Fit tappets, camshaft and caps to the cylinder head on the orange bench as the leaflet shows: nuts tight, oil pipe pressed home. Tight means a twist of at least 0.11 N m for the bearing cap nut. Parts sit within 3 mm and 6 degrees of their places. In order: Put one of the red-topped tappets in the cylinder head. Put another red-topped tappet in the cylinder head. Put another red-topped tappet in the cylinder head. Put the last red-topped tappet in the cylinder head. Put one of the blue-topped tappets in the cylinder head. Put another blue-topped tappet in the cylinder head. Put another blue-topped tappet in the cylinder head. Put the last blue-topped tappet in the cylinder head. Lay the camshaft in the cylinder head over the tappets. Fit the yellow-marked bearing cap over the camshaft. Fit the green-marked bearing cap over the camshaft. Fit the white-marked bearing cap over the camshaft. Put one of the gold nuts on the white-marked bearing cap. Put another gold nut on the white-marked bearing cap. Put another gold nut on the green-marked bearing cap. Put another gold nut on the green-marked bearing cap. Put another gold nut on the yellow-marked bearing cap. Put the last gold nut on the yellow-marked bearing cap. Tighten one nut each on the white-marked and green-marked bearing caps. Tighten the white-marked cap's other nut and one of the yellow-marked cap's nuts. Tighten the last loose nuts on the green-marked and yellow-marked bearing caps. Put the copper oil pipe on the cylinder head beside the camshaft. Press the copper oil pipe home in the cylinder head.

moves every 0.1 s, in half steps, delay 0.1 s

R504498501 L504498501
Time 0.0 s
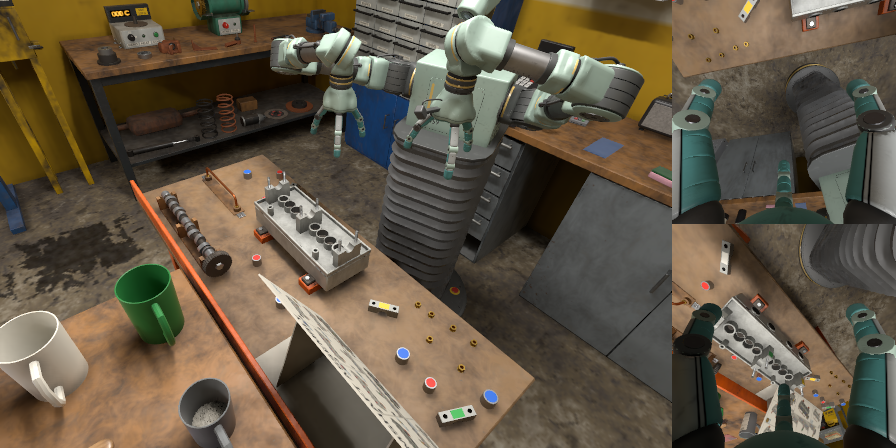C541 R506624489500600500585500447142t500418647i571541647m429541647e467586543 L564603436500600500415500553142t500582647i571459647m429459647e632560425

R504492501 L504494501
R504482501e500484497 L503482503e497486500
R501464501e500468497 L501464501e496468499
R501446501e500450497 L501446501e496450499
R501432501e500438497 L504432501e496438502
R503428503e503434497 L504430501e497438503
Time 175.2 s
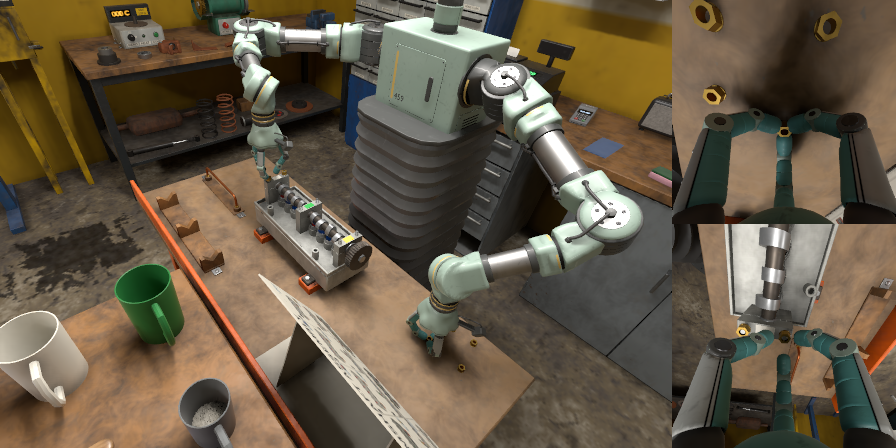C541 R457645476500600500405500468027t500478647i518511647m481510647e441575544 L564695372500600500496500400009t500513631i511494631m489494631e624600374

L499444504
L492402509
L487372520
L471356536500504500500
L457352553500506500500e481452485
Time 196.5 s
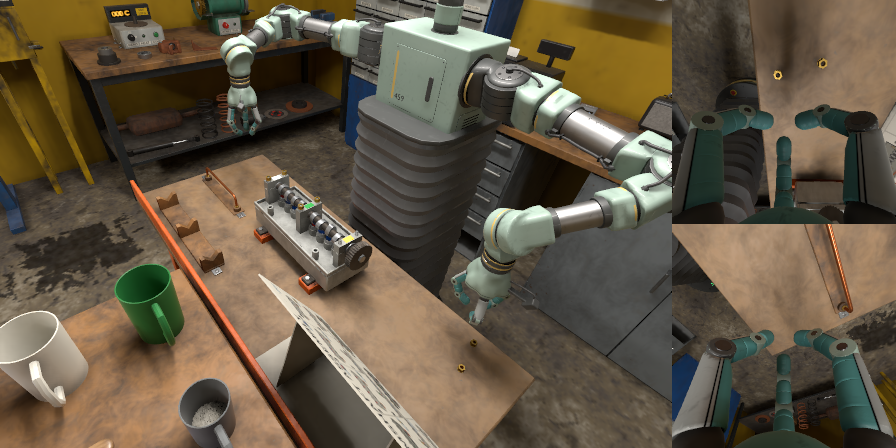C541 R431644536500600500407500536027t500478647i518511647m481510647e460575599 L587670372500600501464501407027t500522632i519489633m481489633e649580381

R502498501 L531598481498502499500
L513574493
L503544500
hold
hold
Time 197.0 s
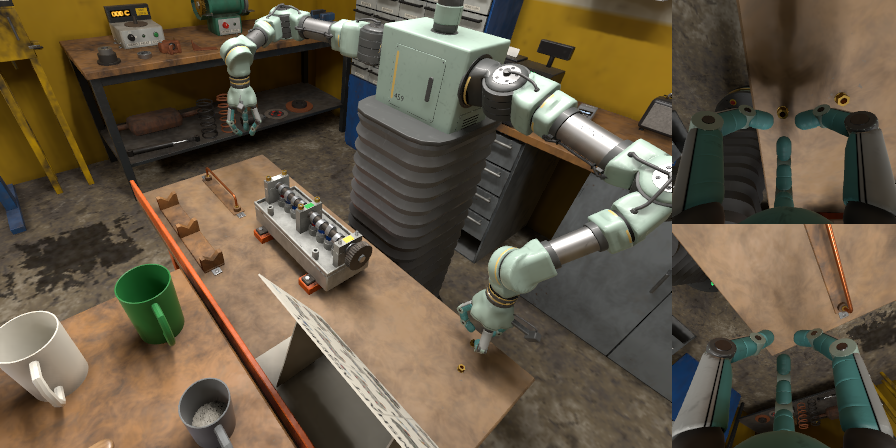C541 R430644536500600500407500536027t500478647i518511647m481510647e460575600 L590686369501600500463501407027t500522632i519489633m481489633e646584380

hold
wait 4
L499498502
hold
hold
hold
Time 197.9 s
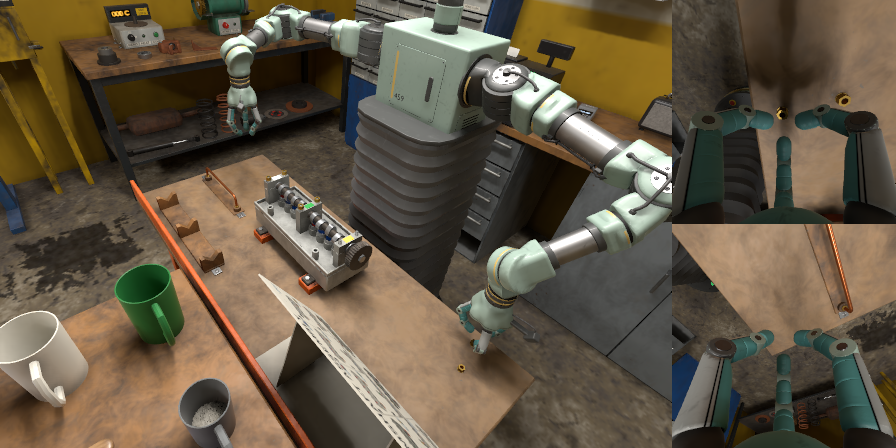C541 R430644536500600500407500536027t500478647i518511647m481510647e460575600 L590686369500600500463500407027t500522632i519489633m481489633e645584380

L502510504499512502500
L501522506499522502500
L501536508500526500500e478514490
L501540506500520500500e476512488
L502536504
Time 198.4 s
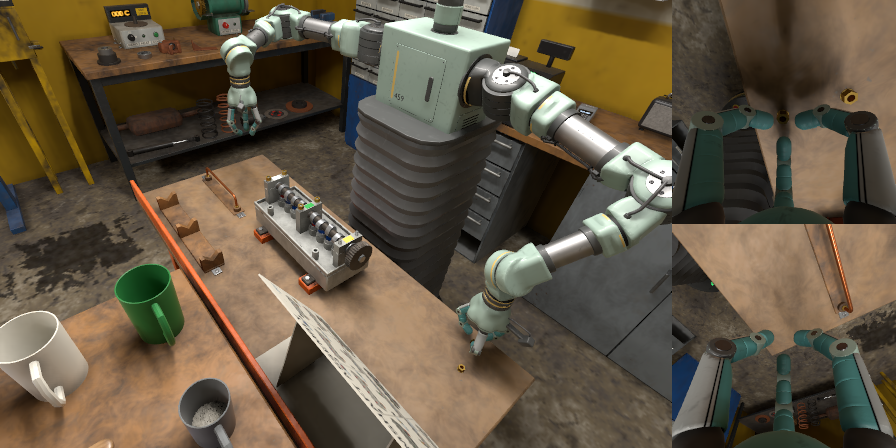C541 R431644536500600500407500536027t500478647i518511647m481510647e460575600 L590691370500600500452500412027t500522632i519489633m481489633e643586379

L502530501
hold
L502508501
hold
hold
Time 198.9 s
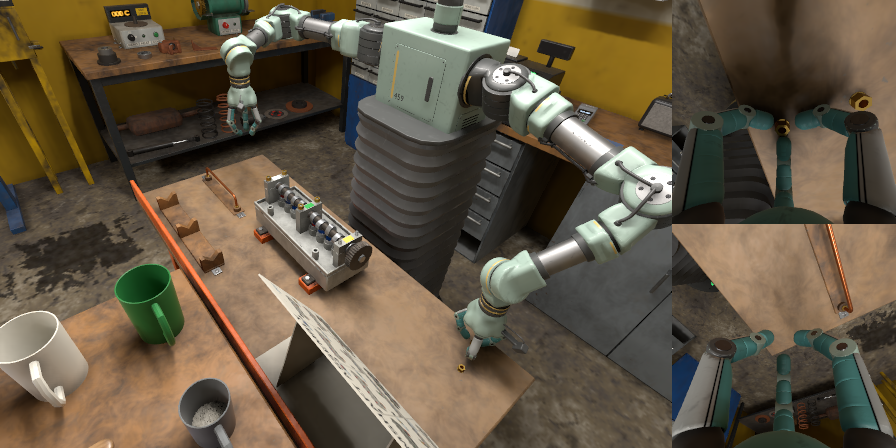C541 R430644536500600500407500536027t500478647i518511647m481510647e460575600 L590695370500600500451500413027t500522632i518490632m481489632e641588378

Lt500500501i501499501
Lm499500501
Lt500495501i496502501m504502501
Lt500495500i496502500
hold
Lt500496500i496503500m504503500
Li496502500m504503500
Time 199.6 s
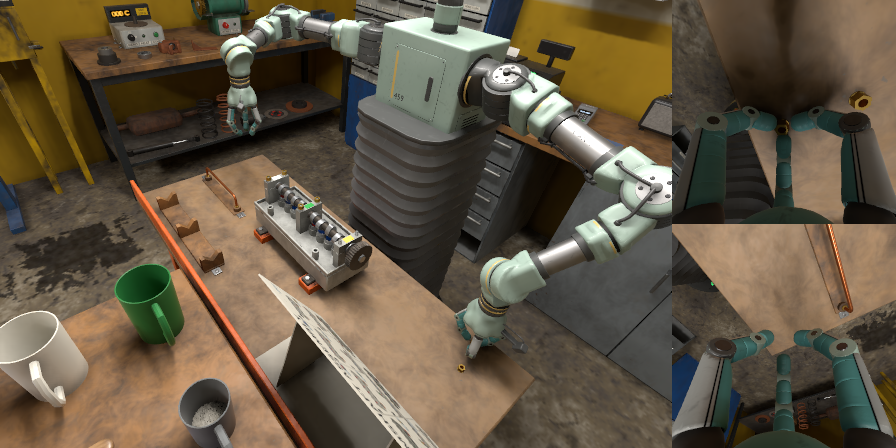C541 R430644536500600500407500536027t500478647i518511647m481510647e460575600 L590695370500600500451500413017t500516632i514492632m486492632e641588378

Lt500497500i496502500
Lt500497500i496502500m504502500
Lt500500499i498501499m502501499
Lt500496497i494504495m507504495
Lt500493494i489506491m511506491
Lt500491494i488507491m512506491
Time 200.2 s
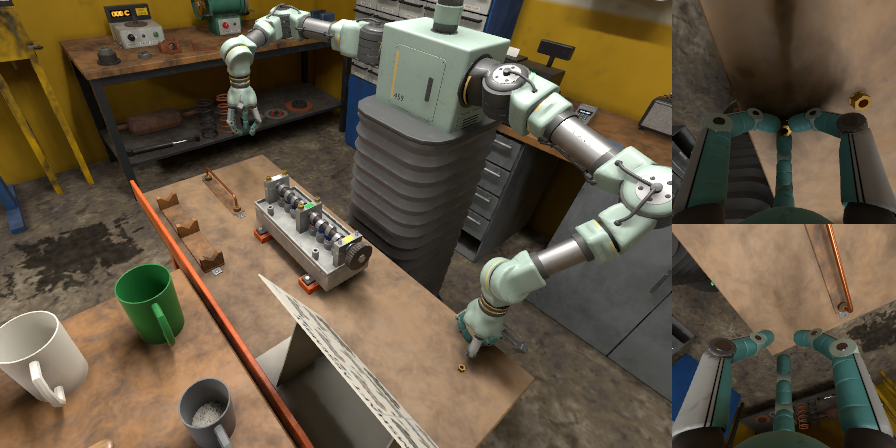C541 R430644536500600500407500536027t500478647i518511647m481510647e460575600 L590695370500600500451500413009t500514631i511494631m489494631e641588378

Lt500492495i489506492m511506492
L503498503
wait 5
L503500503
hold
hold
L496478505
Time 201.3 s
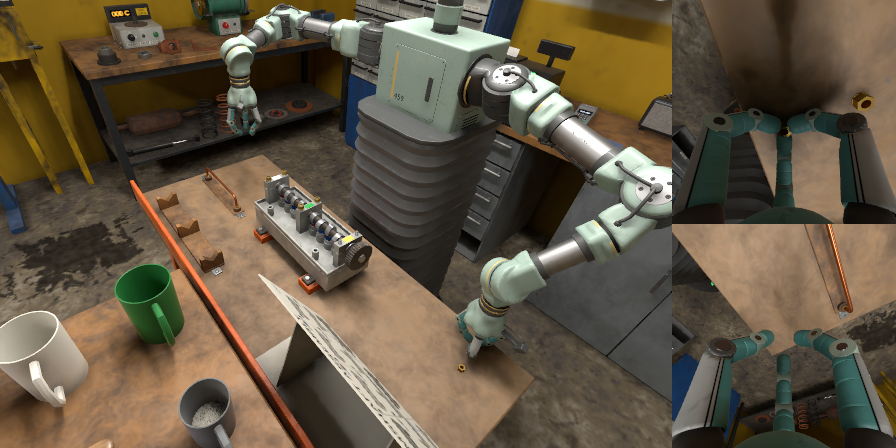C541 R430644536500600500407500536027t500478647i518511647m481510647e460575600 L590695371500600500451500413009t500513631i511494631m489494631e641588378

L486456512
L459434529
L433424549
L406420566
L393418576
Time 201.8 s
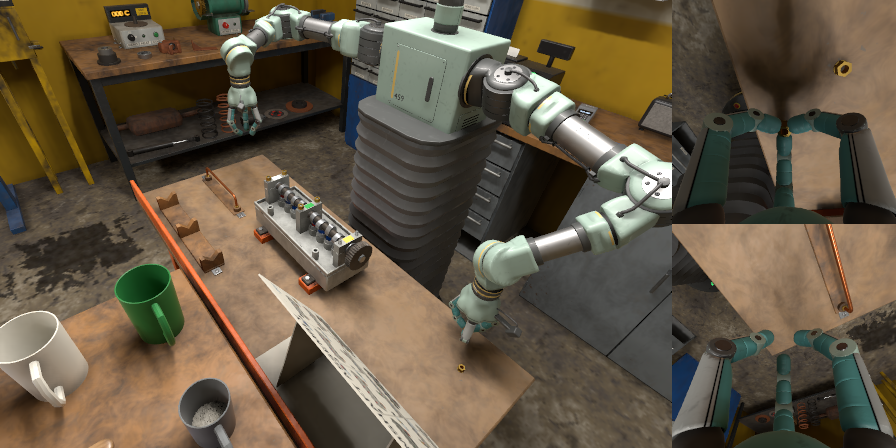C541 R431644536500600500407500536027t500478647i518511647m481510647e460575600 L581683377500600500451500413009t500513631i511494631m489494631e640586377

L388418579
L388416579e402502465
L389416578e387496465
L389416578
L391418579
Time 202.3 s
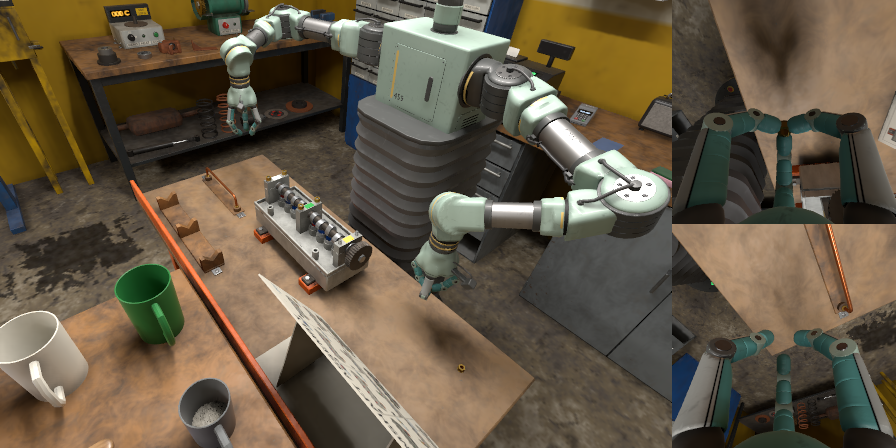C541 R430644536500600500407500536027t500478647i518511647m481510647e460575600 L557666394500600499451500413009t500513631i511494631m489494631e620586370

L389418580
L389418580
L389416580
L391418579e349464509
L395424577e357466518
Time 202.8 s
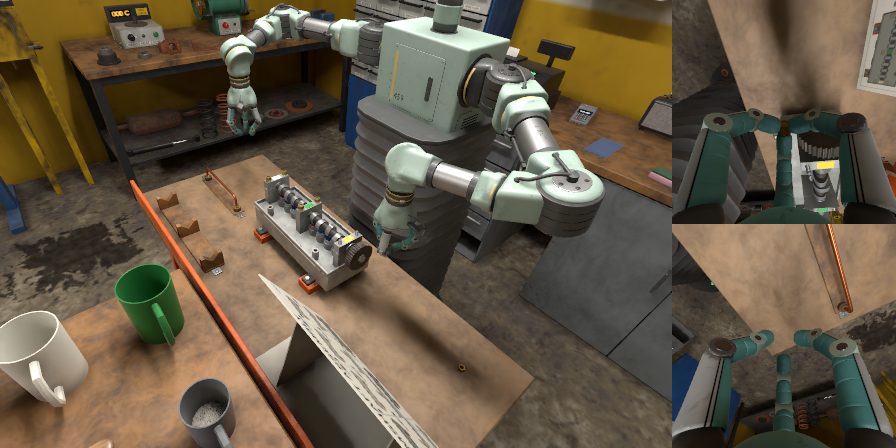C541 R430644536500600500407500536027t500478647i518511647m481510647e460575600 L533649410500600500451500413009t500513631i511494631m489494631e589582369

L412458565e376482526
L433496551
L463526530
L484534513
L499526502
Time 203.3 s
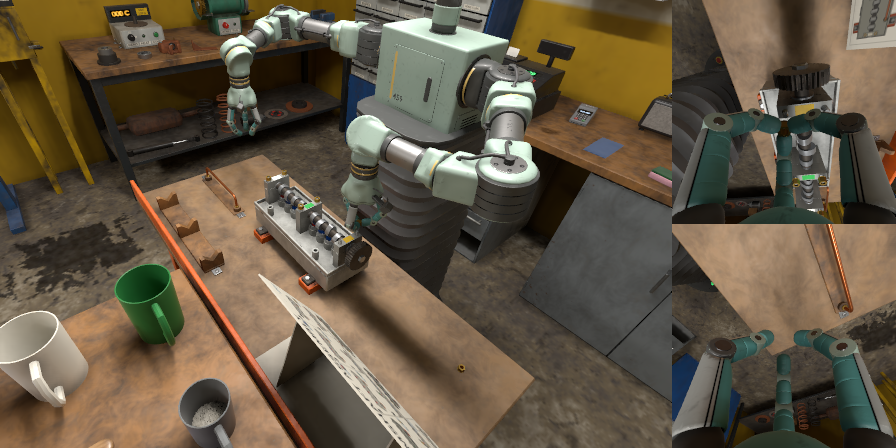C541 R430644537500600500407500536027t500478647i518511647m481510647e460575600 L519647420501600500451500413009t500513631i511494631m489494631e570582373

hold
hold
hold
hold
L503506500
